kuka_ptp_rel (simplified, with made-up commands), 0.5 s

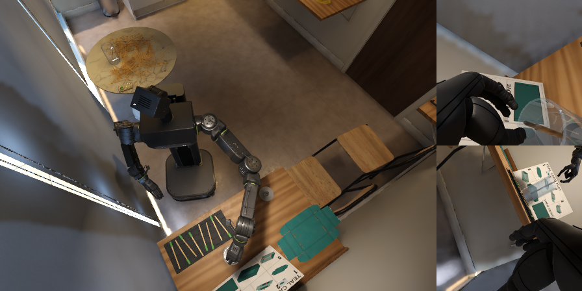R joints -45 24 0 135 -134 34 124, 301 -171 797, 45 4 -89, 56 77 32, 81, tips 13 -10 103, 18 89 104, 3 90 105, -11 90 102, -24 88 86. L joints 81 38 -65 64 78 -59 -19, 705 241 1050, 20 7 -98, -78 61 -12, 24, tips 13 -22 104, 20 -58 105, 5 -57 105, -8 -34 55, -18 -32 50. Torso joints 725. Base. Camera 676 181 2205, -42 5 -91, 13 99 0

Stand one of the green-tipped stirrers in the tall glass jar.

L: PTP_REL {A1 0.12, A2 -0.04, A3 0.32, A4 -0.08, A5 -0.07, A6 -0.38, A7 -0.09}
L: GRIP(27.2)
L: SET_thumb({thumb_x -0.6, thumb_y 4.9, thumb_z 1.5})
L: SET_index({index_x -1.0, index_y -4.9, index_z 1.5})
L: SET_middle({middle_x -0.5, middle_y 3.8, middle_z -1.5})
